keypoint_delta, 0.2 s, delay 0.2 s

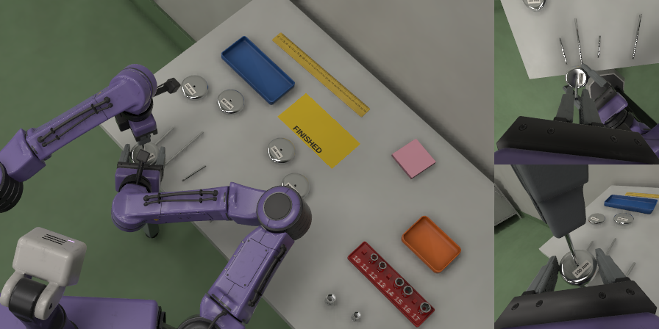R -173 1705 789, 6 50 86, 100 0 -7, 70. L -172 1611 789, 0 100 0, 42 0 -91, 16. Camera 2643, 3 91 41, 100 -4 0

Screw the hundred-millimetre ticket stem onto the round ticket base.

R500500500510499499490499500 L499499500523501531481501468
